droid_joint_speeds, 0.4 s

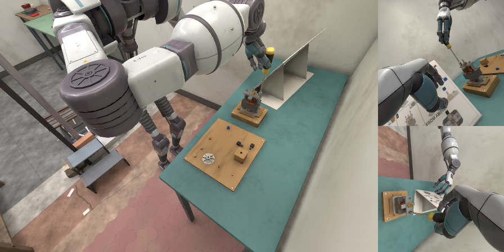R joints 109 26 -88 113 86 -48 -51, 596 184 1126, 56 24 -80, -57 81 -15, 36, tips 23 31 152, 33 86 154, 8 87 154. L joints -15 40 29 126 95 -37 -48, 498 394 958, 53 -31 -79, -67 41 -61, 40, tips 21 -28 153, 30 -89 155, 6 -89 154. Torso joints 508. Base. Camera 802 -479 1524, -48 45 -76, 78 62 -12

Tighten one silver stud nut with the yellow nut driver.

[-0.02, -0.07, 0.07, -0.21, 0.53, -0.22, -0.69, 0.66, 0.000, 0.000, 0.000, 0.001, -0.004, 0.001, 0.001, -0.003, 0.001, 0.00, 0.00, 0.00, -0.01, 0.00, 0.00, 0.00, 0.66, 0.000, 0.000, 0.000, 0.000, 0.000, 0.000, 0.000, 0.000, 0.000, 0.000, 0.000, 0.000, 0.000]
